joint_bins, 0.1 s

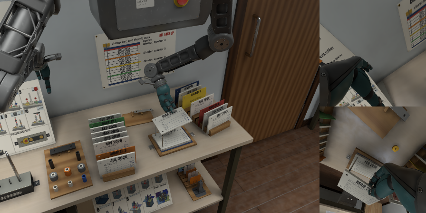R joints 11 24 -66 74 56 -99 52, 95 -135 133, -100 -3 -4, 5 -20 -98, 0, tips 14 39 124, 24 54 125, 5 55 125, -10 43 55. L joints -54 35 13 134 18 -45 22, 284 348 295, 0 0 -100, -100 0 0, 96, tips 15 12 123, 21 -106 124, 4 -106 125, -13 -107 122. Torso joints 680. Base. Camera -777 295 915, 73 -31 -61, -39 -92 0

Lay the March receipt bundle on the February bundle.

128 127 128 125 128 129 127 0 128 128 128 128 128 128 128 128 128 128 128 128 128 128 128 128 128 128 128 255 128 128 128 128 128 128 128 128 128 128 128 128 128 128 128 128
